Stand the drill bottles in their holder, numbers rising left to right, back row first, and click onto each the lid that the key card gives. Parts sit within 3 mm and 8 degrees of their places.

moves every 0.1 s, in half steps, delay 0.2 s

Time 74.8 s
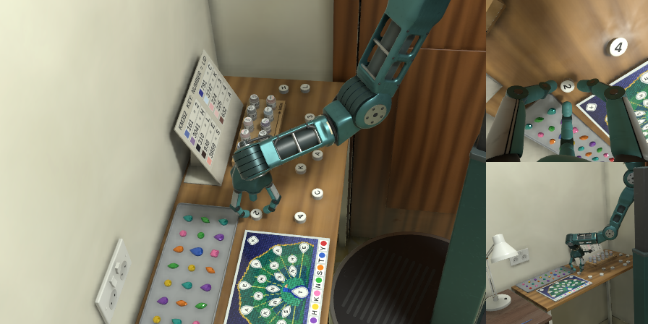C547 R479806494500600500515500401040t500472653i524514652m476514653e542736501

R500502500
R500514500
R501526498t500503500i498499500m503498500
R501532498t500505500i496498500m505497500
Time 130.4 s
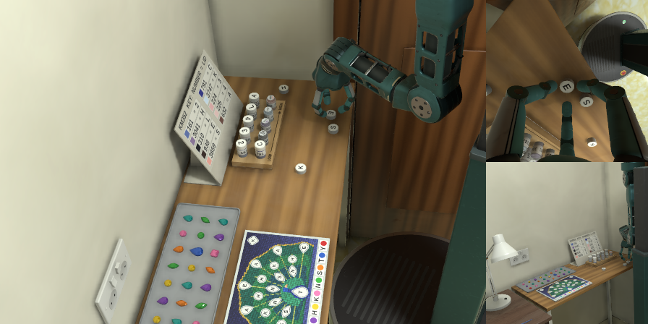C547 R533809575500600500522500402038t500473652i524514652m476514652e580743509

Rt500505500i496498500m504498500
Rt500505500i496498500m504498500
Rt500505500i496498500m504498500
Rt500505500i496498500m504498500
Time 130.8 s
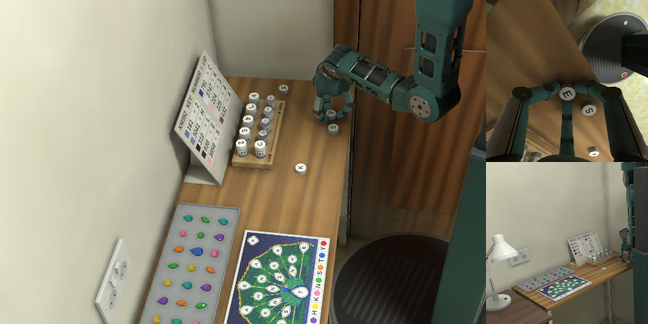C547 R533812575500600500522500402027t500480652i519511652m481511652e580743509

Rt500502499i498499499m502499499
Rt500506497i492496496m508496496
R501502498t500510495i487493493m513493493
R501496498t500511495i486492493m513492493
R501474498
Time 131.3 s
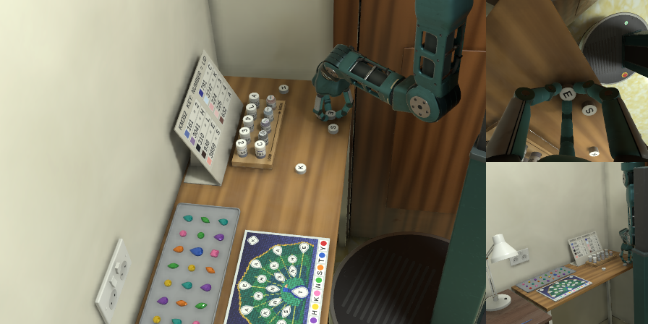C547 R533812575500600500522500402023t500482652i518510652m482510652e580743509

R495452496i488493494
R482434490
R466426481500498500500
R444434471500496500500
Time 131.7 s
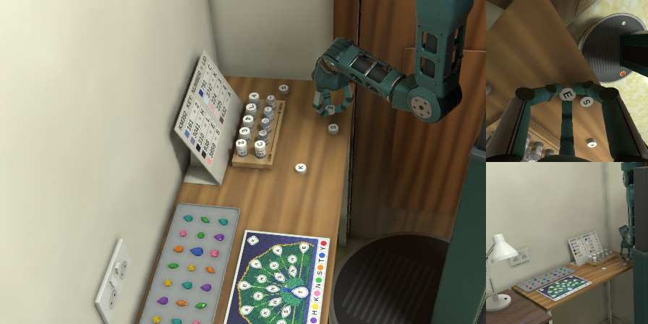C547 R531803574500600500522500402022t500482652i517510652m482510652e580743509

R427450459
R414466453498496499500
R411480450
R409492450
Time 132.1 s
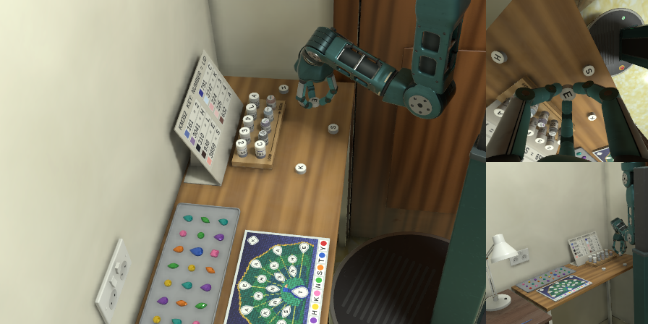C547 R517791566501600501525500403022t500482652i517510652m482510652e576743514

R409498450
R412500451499502502500
R421500456499504502500
R436500464499506502500
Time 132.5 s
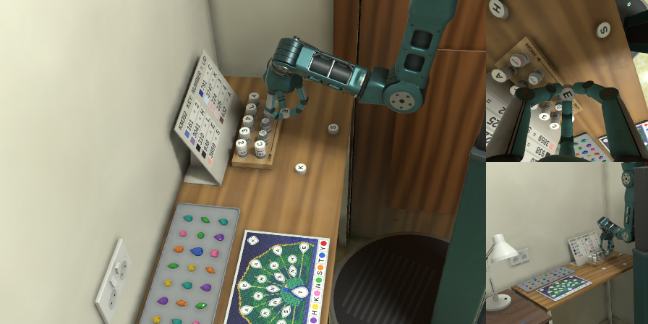C547 R497790555500600501525500403022t500482652i517510652m482510652e563743518

R451500475
R475500486498502499500
hold
hold
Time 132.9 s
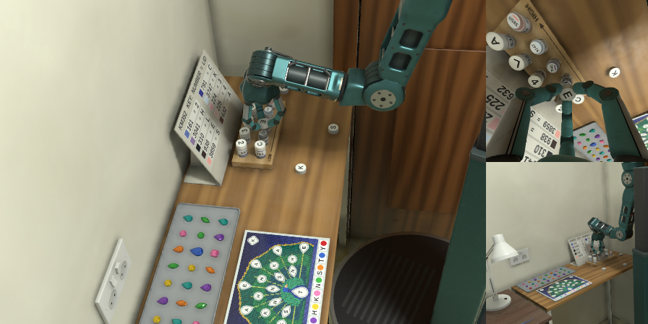C547 R486790549500600500522500402022t500482652i517510652m482510652e554741519

hold
R500500500
R500504500
R499518502
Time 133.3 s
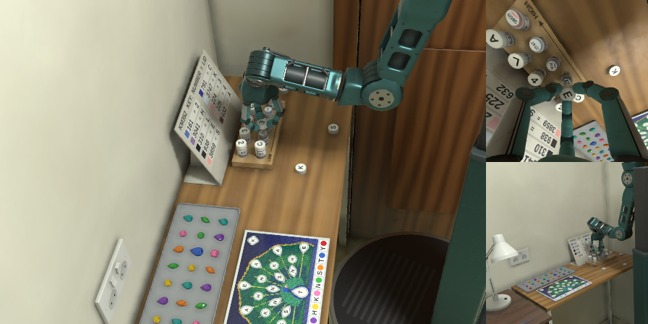C547 R486790549500600500522500402022t500482652i517510652m482510652e554741519

R501532504
R501532504
R499526502
R500522500
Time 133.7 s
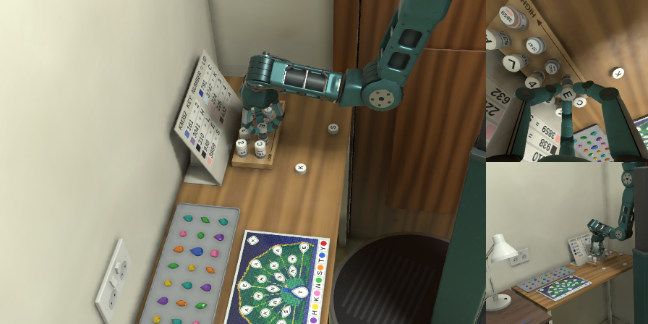C547 R486796549500600500522500402022t500482652i517510652m482510652e555741519

R501518498
hold
R500502500
hold
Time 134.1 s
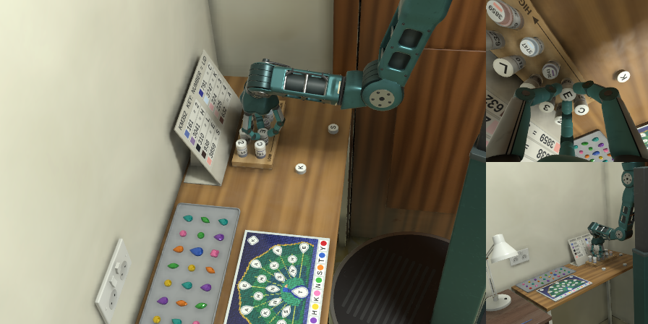C547 R486799549500600500522500402022t500482652i517510652m483510652e555741519

hold
R500510500t500517491i478488487m522487487
R500518500t500527484i467482476m533481476
R500526500t500528482i465481473m535480473
R500532500i465481473
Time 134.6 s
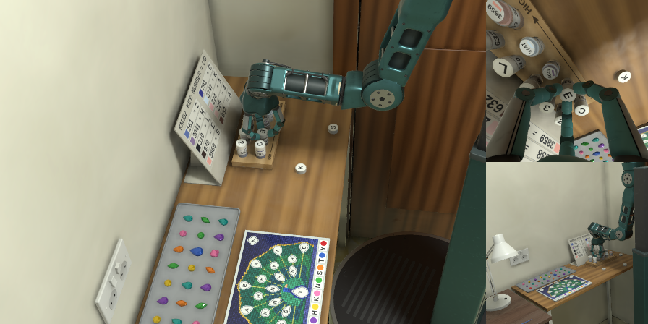C547 R486800549500600500522500402021t500483651i517510651m483510651e554741519

R502530499t500527483
R502526499
R501512498
R501496498
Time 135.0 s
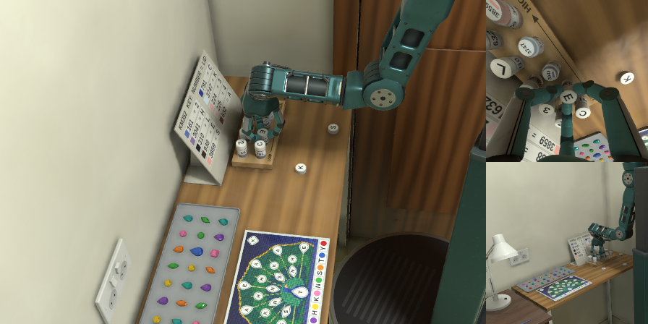C547 R486801550499600500522501402020t500484650i517510650m483510650e554741519

R501488498
R501484498
R502486499
hold
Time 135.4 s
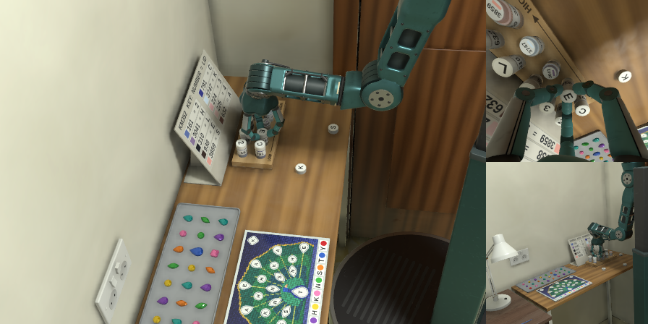C547 R486799549500600500522500402020t500484650i517510651m483510651e555741519

hold
hold
hold
hold
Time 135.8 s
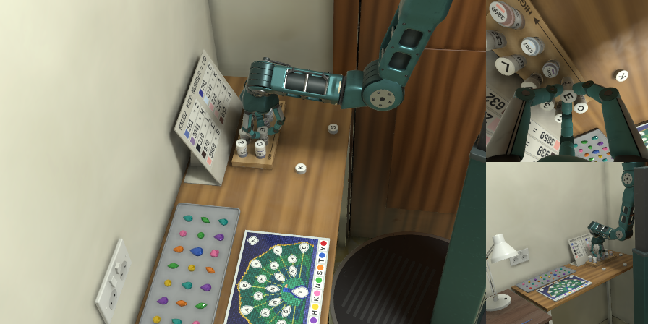C547 R486798549500600500522500402020t500484650i517510651m483510651e555741519

R502508501t500514493i481489489m520489489
R500518500t500501500i499500500m501500500
R500514500t500499500i501500500m499500500
Rt500499500i501501500m499501500
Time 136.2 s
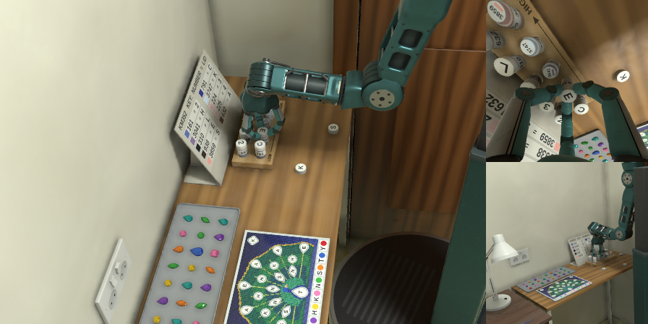C547 R486800549500600500522500402022t500483651i517510651m482510652e555741519

Rt500499499i501500499
Rt500498499i501501499m498501499
R500500500t500493500i505503500m495503500
R500492500t500491501i506503501m494503500
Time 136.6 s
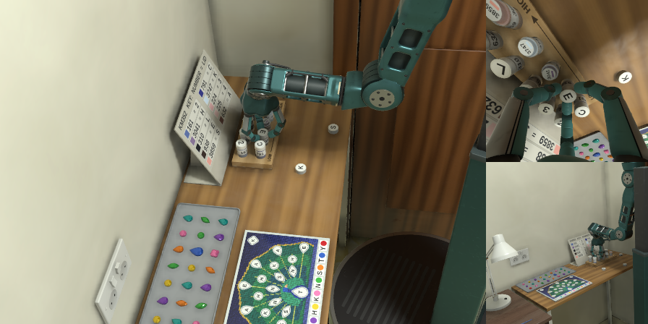C547 R486800549500600500522500402026t500481651i519511651m481511652e555741519

R501472504t500494501i504502501m497502501
R504458514500502500500t500497501i501501501
R513468548500508500500
R522486580500512500500
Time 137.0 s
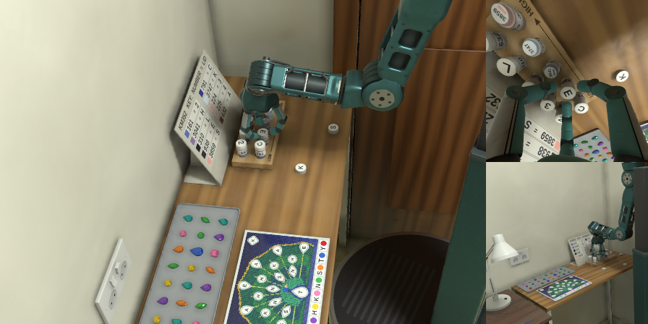C547 R487795551500600500521500402039t500473652i524514652m476514652e555741519

R528496600500514500500
R531500605502514501500
R531502605502512501500
R531500605500512500500
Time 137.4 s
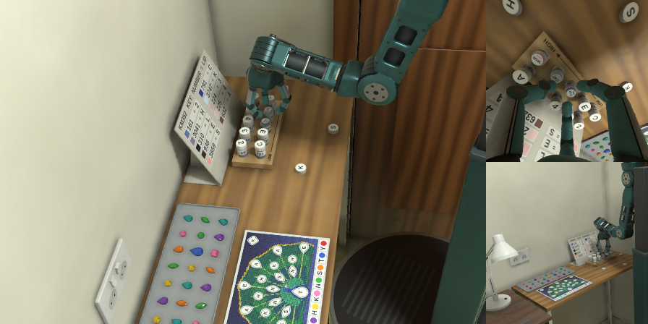C547 R492793570500600500511500401039t500472652i524514652m476514652e554740525

R531502605500510500500
R530508603502508501500
R527526592502508499500
R521542575502506499500
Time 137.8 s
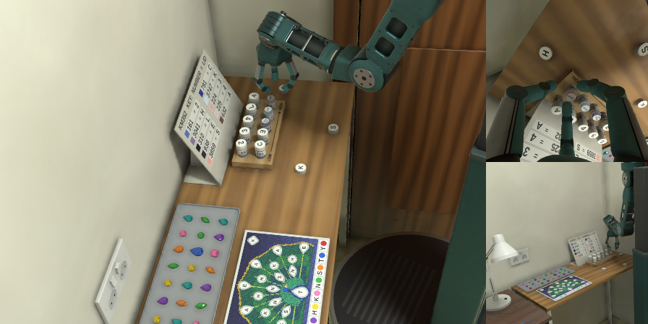C547 R499794593499600499504499400039t500472652i524514652m476514652e551738534

R513550548
R506548521
R501530504
hold
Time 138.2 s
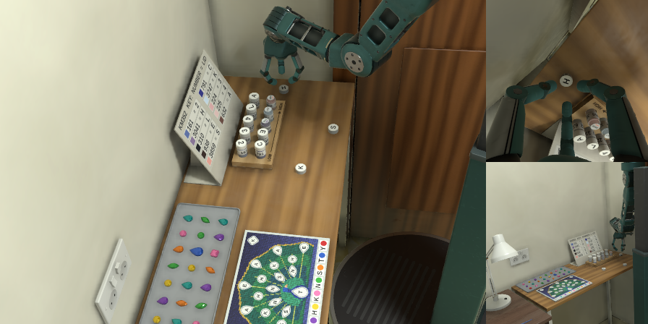C547 R502804605500600500501500400039t500472652i524514652m476514652e548735541

hold
hold
R502516501
R502532501t500502500i498499500m502499500
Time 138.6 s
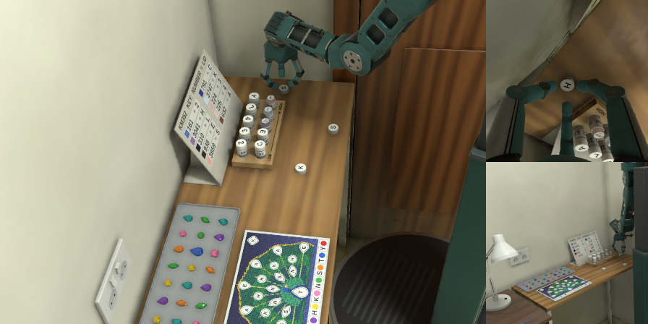C547 R502805605500600500501500400039t500472652i524514652m476514652e548735541

R501534498t500504500i496498500m504498500
R500528500t500504500
R500516500500502500500t500504500i496498500m504498500
R500504500t500504500i496498500m504498500
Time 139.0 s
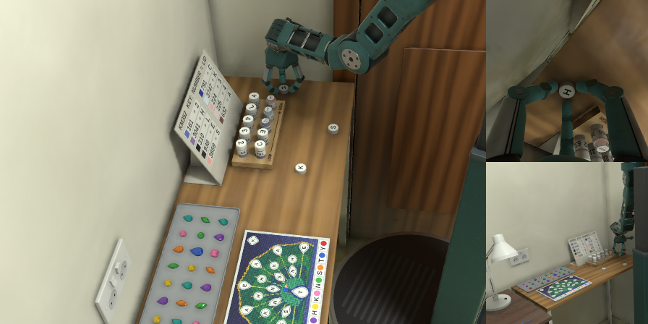C547 R502812605500600500501500400032t500475652i521512652m479512652e547734543

Rt500504500
Rt500504500i496498500m504498500
Rt500499500i499499500m504498500
Rt500503499i496497498m504498498
R502502499t500507496i491495495m509495495
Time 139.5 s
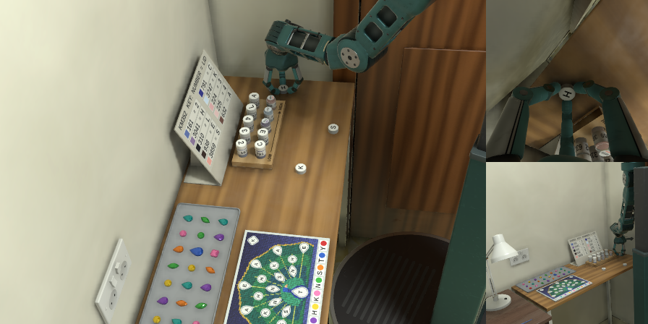C547 R502812605500600500500500400025t500479653i518511653m482510652e546734543

R502496499t500512495i487492493m513493493
R501478498m512493494
R499458496t500510496
R496440484500498500500
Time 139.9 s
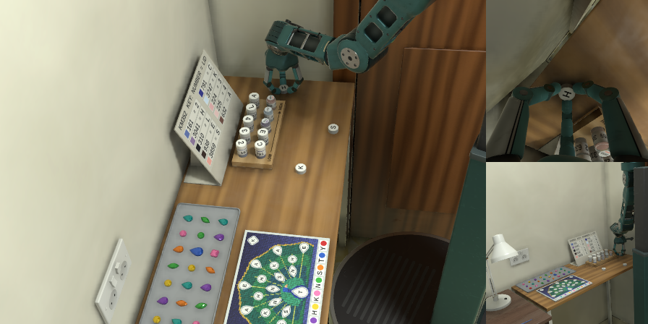C547 R502811605500600500500500400023t500480652i517510651m483510652e547734542

R490430470500494500500
R484436449500492500500
R478446433498490499500
R474462419498488499500
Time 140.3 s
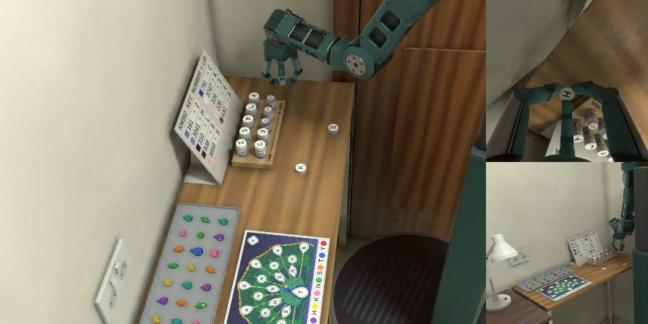C547 R501798600500600501503501400023t500480652i517510651m483510652e550737536

R472476412498486499500
R471488410498484499500
R471496410500482500500
R473500417500482500500
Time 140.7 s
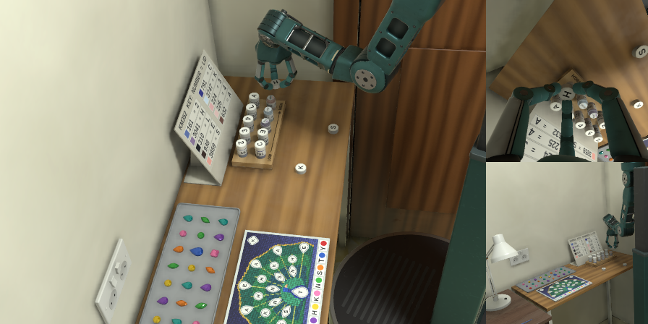C547 R495790582500600500513500401023t500480652i517510651m483510652e553740528

R477500424498484499500
R480500440498488499500
R485500454498490501500
R491500474
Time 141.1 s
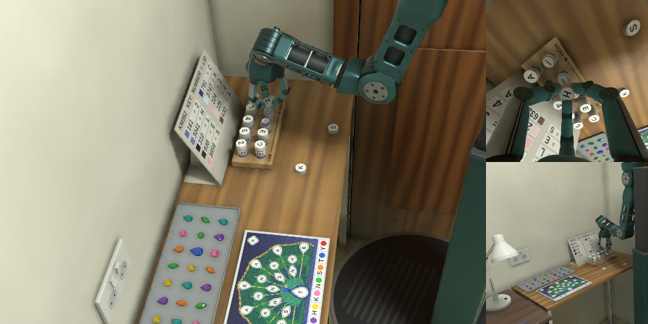C547 R490790565500600501525500403023t500480652i517510651m483510652e555741522

R498500493500498500500
R499500502500500500500
hold
R500504500
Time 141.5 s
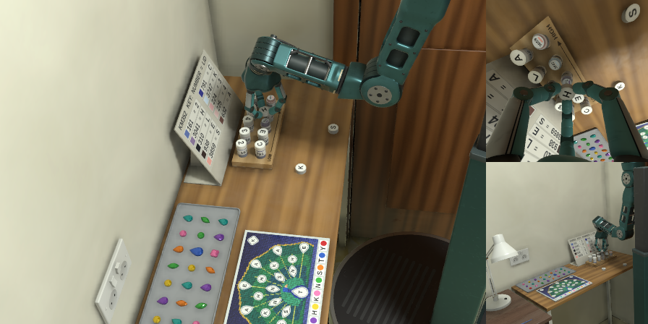C547 R488790560500600500528500404023t500480652i517510651m483510652e555741522

R500518500
R500534500
R500534500i489492494m511493494
R502526501
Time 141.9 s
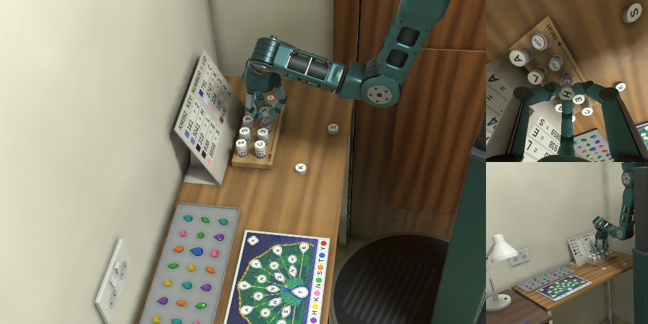C547 R488793560500600500528500404023t500480652i517510651m483510652e555741522

R500520500i489492494m511493494
R500516500i489492494m511493494
R500510500i489492495
Ri489492495
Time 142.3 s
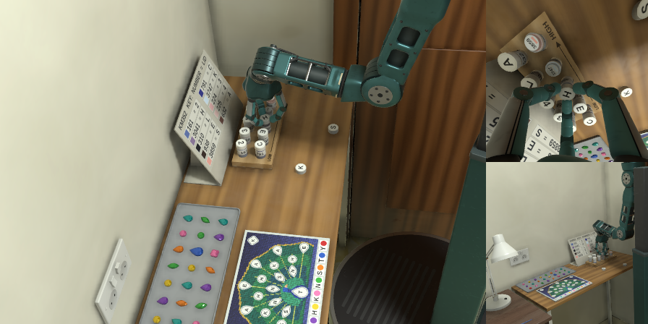C547 R488799560500600500528500404023t500480652i517510651m483510651e556741522

Ri489492495m511493495
Ri489492494m511493495
R500504500t500513494i485490491m514491492
R500510500t500522488i474483482m526484483
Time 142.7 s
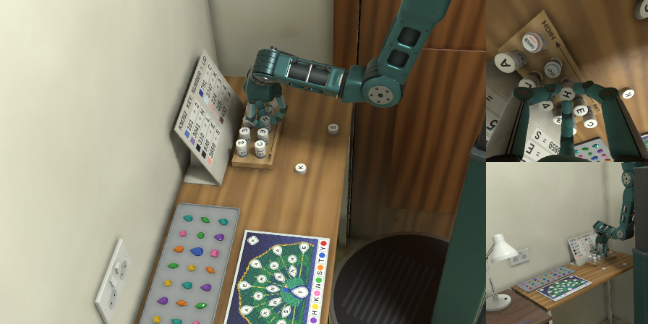C547 R488799560500600500528500404023t500480652i517510652m484510651e556741521

R500518500t500529482i467479473m533480473
R500526500i467479474m533480474
R502532499i467479474m533480474
R502532499t500527484i466480474
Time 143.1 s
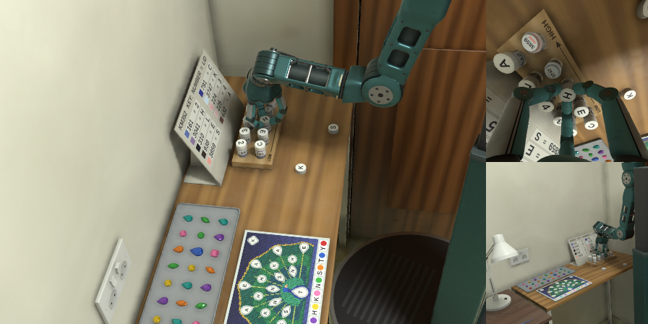C547 R488800560499600500528501404020t500482650i517510651m484509650e555741522

R501528498
R501512498
R501498498
R500490500
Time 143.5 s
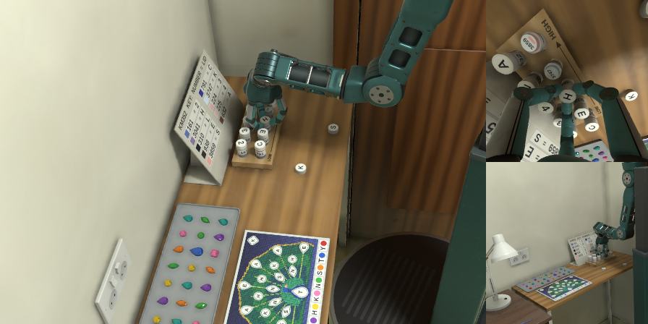C547 R488800560499600500528501404020t500482650i516509651m484509650e555741522

R502484499
R502486499
hold
hold
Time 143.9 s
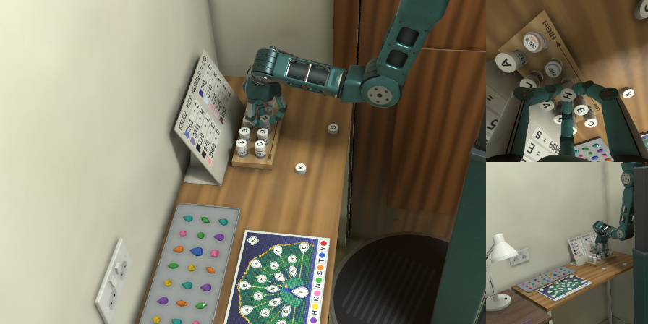C547 R488798560500600500528500404021t500482650i517510651m484509651e556741521

hold
hold
hold
R500508500t500515493i481489489m519489489
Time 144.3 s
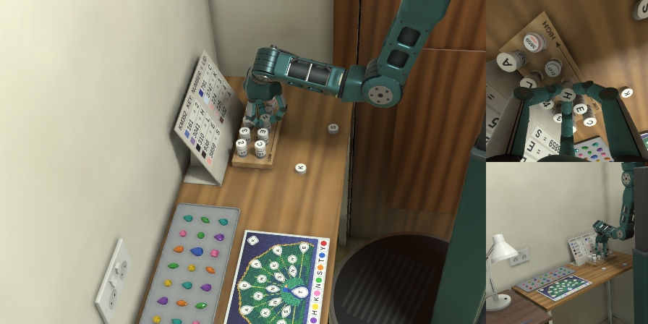C547 R488798560500600500528500404021t500482650i517510651m484509651e556741521

R500514500t500501500i499500500m501500500
R500512500t500499500i501500500m499500500
Rt500499500i501500500m499501500
Rt500499499i501500499m499501499
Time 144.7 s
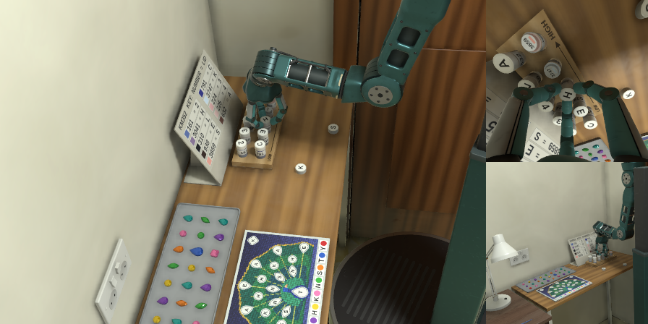C547 R488800560500600500528500404024t500480651i518511652m483510651e556741522

Rt500498499i501501499m498501499
R500498500t500496500i503502500m497502500
R500492500t500497500
R501474498t500498501m497502501
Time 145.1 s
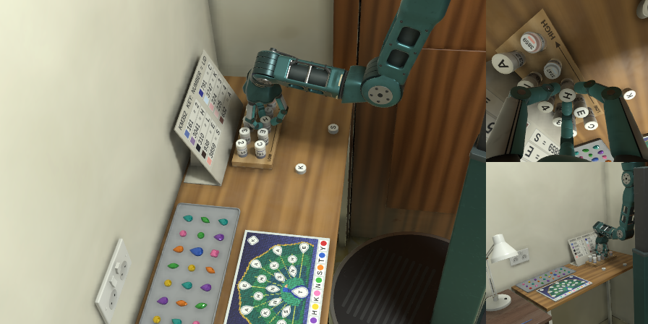C547 R488800560500600500528500404029t500478651i520511651m481511651e556741521

R505460491t500498501i502501501
R520468468500504500500t500497501i502501501m497501501
R539486441500508500500
R548496424500508500500
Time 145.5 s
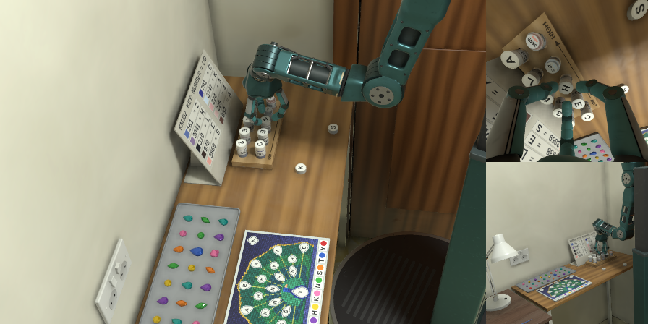C547 R490794557500600500527500404035t500474652i522513652m478513652e558742520

R552500417500508500500i501501500
R552506417499506498500
R551514421
R542532431t500499500
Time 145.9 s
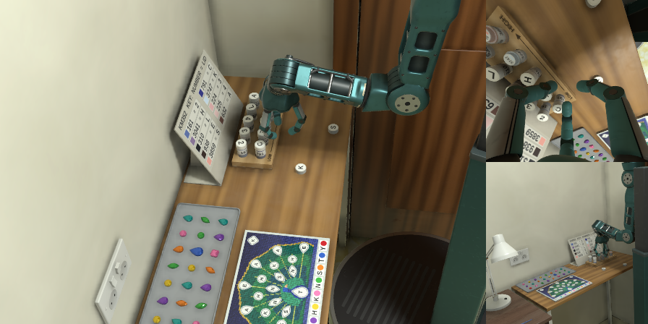C547 R501794540500600501522501402038t500473652i524514652m477513652e570743515

R533548447
R520550468
R508544486
R502526494
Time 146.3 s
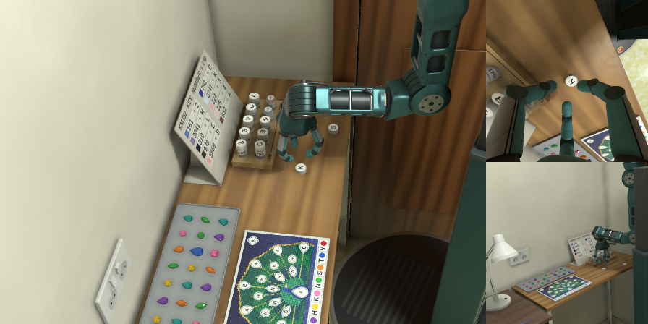C547 R509802528500600500522500402039t500472652i524514652m477513652e578743515

R501510498
hold
hold
R500514500
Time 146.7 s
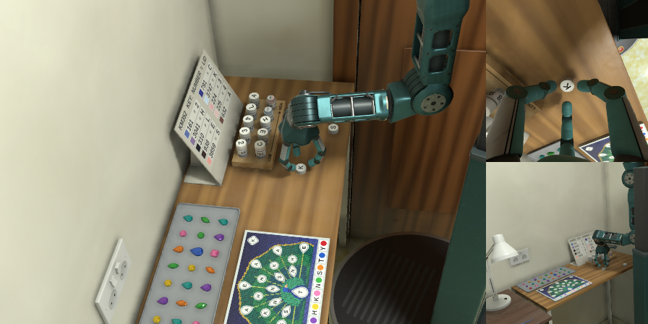C547 R509806528500600500521500402039t500472652i524514652m477513652e578743515

R500528500t500502500i498499500m501499500
R500532500t500504500i496498500m503498500
R500528500
R500516500t500504500i496498500m503498500
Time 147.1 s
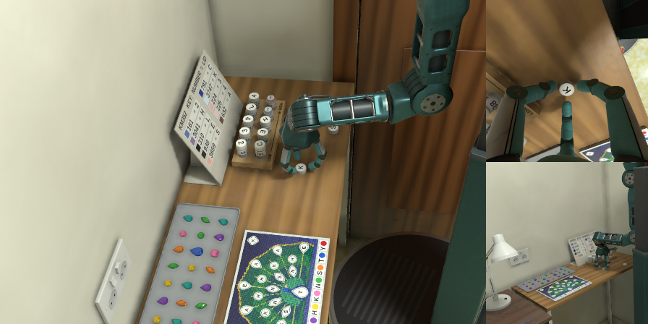C547 R509810528500600500521500402037t500473652i523513652m477513652e578743515

Rt500504500i496498500m503498500
R500502500m503498501
Rt500504500i496498500m503498500
Rt500504500i496498500m504498500
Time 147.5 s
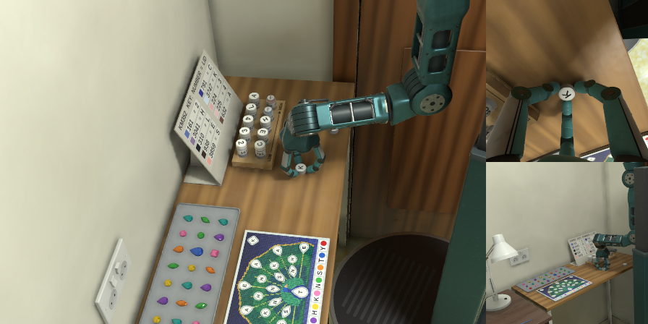C547 R509812528500600500521500402027t500479652i519511652m481511652e577743515

Rt500501500i498499499m502499499
R499500502t500504498i493496497m507496497
R499496502t500508496i488493494m512493494
R499478502t500510495i486492493m513492493
